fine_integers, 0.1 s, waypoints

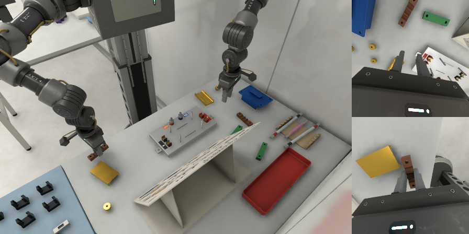R 463 -366 45, 0 0 -100, -93 -36 0, 19. L 520 219 123, 0 -1 -100, 41 -91 1, 32. Base. Camera 1077 -318 797, -61 31 -73, 47 88 -2
46276,-36574,4550,-25848,17824,9,1949,52048,21856,12253,30653,6622,-33,3158,0,0,0

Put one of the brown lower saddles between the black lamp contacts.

48529,-27294,6546,-28899,12291,-3,0,52121,21869,12225,30646,6622,-42,3158,2,0,3
